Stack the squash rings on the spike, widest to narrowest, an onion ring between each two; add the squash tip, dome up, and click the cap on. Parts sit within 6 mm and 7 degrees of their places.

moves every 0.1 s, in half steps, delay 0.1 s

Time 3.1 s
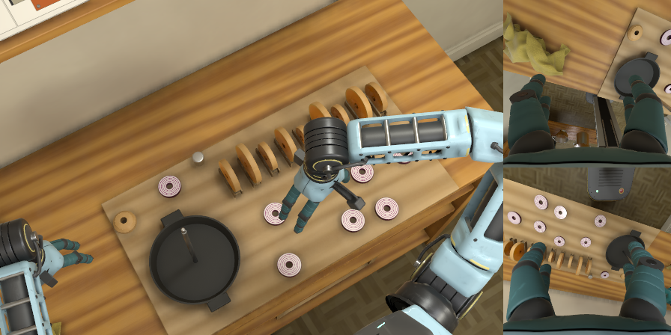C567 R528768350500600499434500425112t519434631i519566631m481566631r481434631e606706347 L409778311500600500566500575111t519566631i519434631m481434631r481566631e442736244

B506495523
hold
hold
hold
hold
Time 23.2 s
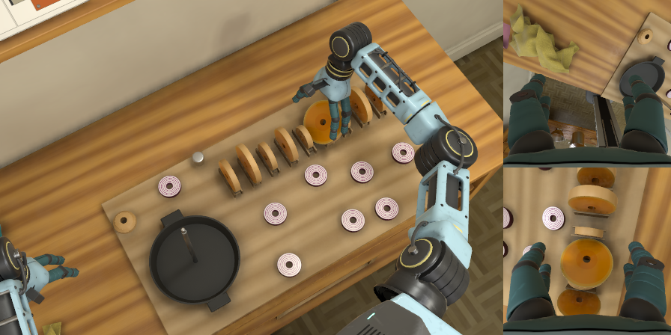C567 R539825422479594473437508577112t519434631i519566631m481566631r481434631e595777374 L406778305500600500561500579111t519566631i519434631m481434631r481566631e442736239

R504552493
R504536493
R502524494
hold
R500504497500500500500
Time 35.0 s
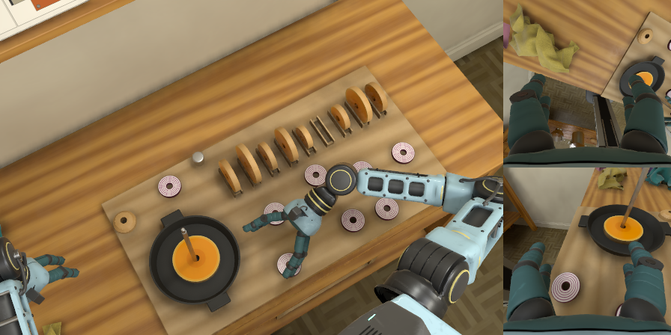C567 R512830341432546443435500576112t519434631i519566631m481565631r481434632e622788352 L406778305500600500561500579111t519566631i519434631m481434631r481566631e442736239

hold
R520502488
hold
hold
hold
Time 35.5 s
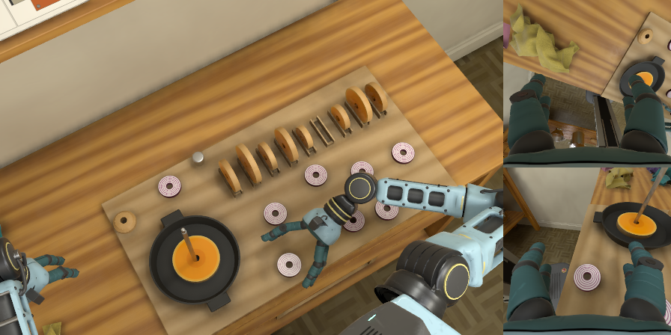C567 R520830336432546442435500576112t519434631i519566631m481565631r481434632e628785346 L406778305500600500561500579111t519566631i519434631m481434631r481566631e442736239

hold
hold
hold
R500500497
hold
hold
R501498496
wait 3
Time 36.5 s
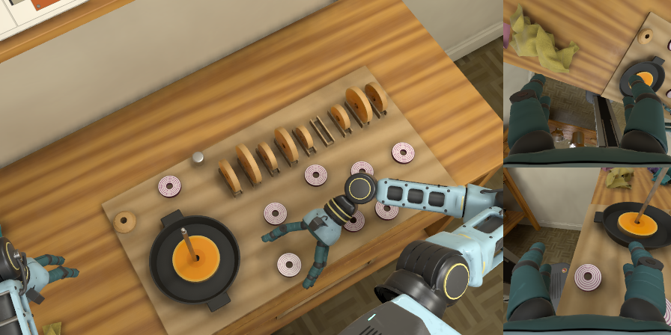C567 R521830336433546442435500576112t519434631i519566631m481565631r481434632e628785346 L406778305500600500561500579111t519566631i519434631m481434631r481566631e442736239

R501508498t500506500i500494500m500494500r500506500
R501520498t500512500i500488500m500488500r500512500
R498536499t500512500m500488500
R498546499t500511499i500489499m500489499r500510499
R500546500t500511500i500490500m500489500r500510500
R501542498t500510500i500489500m500490500r500510500
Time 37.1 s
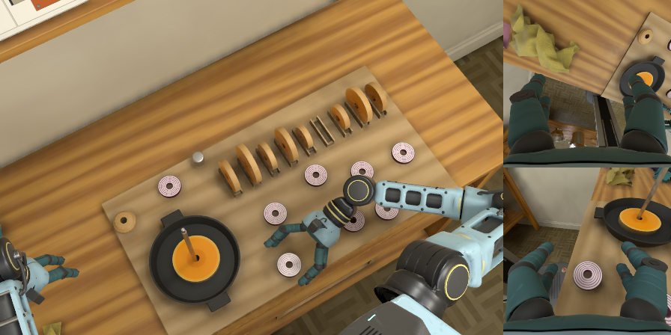C567 R520835336432545442435500576091t519447631i519554631m481553631r481446632e627787346 L406778305500600500561500579111t519566631i519434631m481434631r481566631e442736239

R501530498t500505500i500495500m500495500r500504500
R501520498t500503500i500496500m500496500r500503500
Rt500501500i500499500m500499500r500499500
Rt500505500i500493500m500492500r500507500
Rt500501500i500498500m500499500r500503500
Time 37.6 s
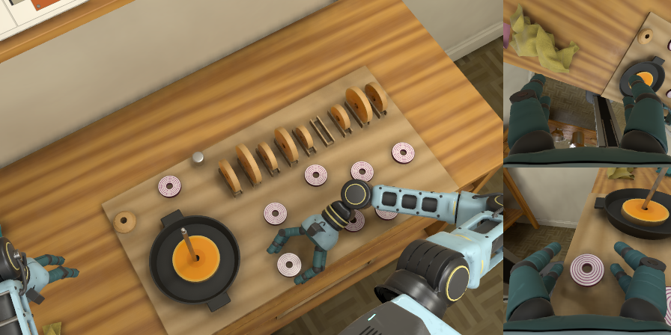C567 R520841336432545442435500576073t519456631i519545631m481544631r481454632e626790345 L406778305500600500561500579111t519566631i519434631m481434631r481566631e442736239

Rt500504500i500494500m500493500r500506500
Rt500498500i500501500m500502500r500500499
Rm500503500
Rt500506500i500495500m500495500r500505500
Rt500501500i500499500m500499500r500502500
R501500498t500505500i500492500m500491500r500508500
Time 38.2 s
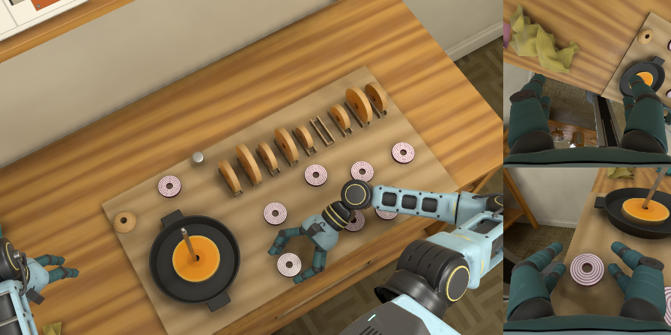C567 R520841336432546442435500576064t519461631i519540631m481540631r481459631e626790345 L406778305500600500561500579111t519566631i519434631m481434631r481566631e442736239

Rt500510499i500483498m500482498r500517498
Rt500517497i500475495m500473495r500525495
Rt500516497i500477494m500474494r500524495
Rt500513497i500482495m500473493r500525494
Rt500494502i500511503m500497500r500503501
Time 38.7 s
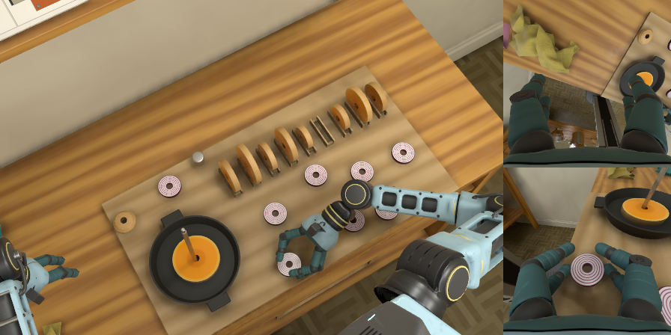C567 R520841336432546442435500576022t519478629i519516627m481533631r481468631e626790345 L406778305500600500561500579111t519566631i519434631m481434631r481566631e442736239

R501498496m500497500
R501492496m500496500
R500482497m500495500r500504500
R500464497r500505499
R497446500i500502500m500494499r500506499e507474514
